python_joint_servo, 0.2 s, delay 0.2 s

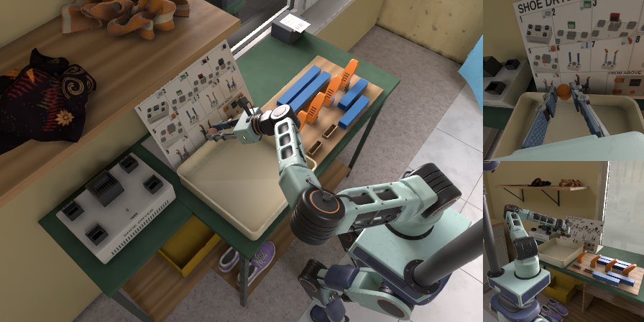R joints -68 69 -80 122 134 61 88, 644 138 142, 77 25 -59, 31 -95 0, 31. Torso joints 314. Base. Camera 101 635 1095, 36 -41 -84, -76 -66 0
arm.servo_j([-1.188, 1.206, -1.405, 2.122, 2.344, 1.068, 1.528])
arm.gripper.move(0.031)
torso.move(0.314)
base.move(0.000, 0.000, 0.000)

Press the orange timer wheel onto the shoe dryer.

arm.servo_j([-1.305, 1.193, -1.393, 2.005, 2.293, 0.976, 1.624])
arm.gripper.move(0.022)
torso.move(0.313)
